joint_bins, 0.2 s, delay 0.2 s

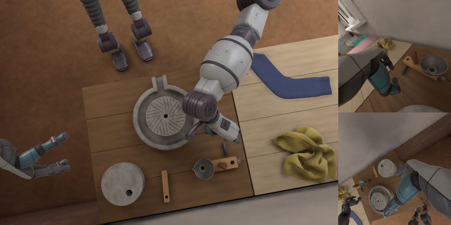R joints 62 55 -10 112 83 -97 106, 670 -301 1099, 1 87 -50, 47 -44 -76, 119, tips 21 -14 152, 30 130 154, 6 130 154. L joints 84 37 -66 100 27 -100 101, 804 192 865, 9 -6 -99, -66 -76 -2, 17, tips 24 -32 133, 26 -83 135, 8 -54 93. Torso joints 446. Camera 784 -5 1881, -13 5 -99, 38 93 0

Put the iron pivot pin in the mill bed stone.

128 128 128 128 128 128 128 255 128 128 128 128 128 128 128 128 128 128 121 130 114 128 118 148 32 128 126 128 128 128 128 128 128 128 128
